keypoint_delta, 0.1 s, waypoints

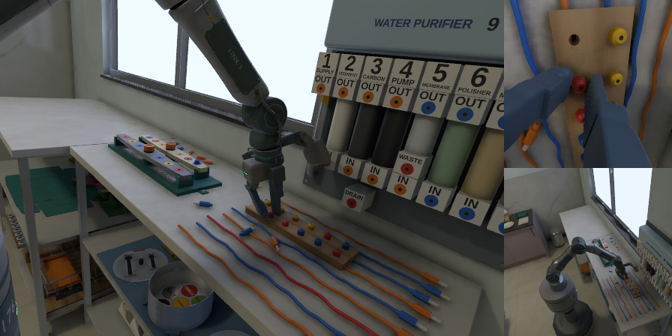R 103 323 639, 26 96 13, 86 -29 41, 19. Base. Camera 1197, 5 33 94, 99 -15 0

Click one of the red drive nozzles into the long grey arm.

R501505500501500501501500500 B501501500
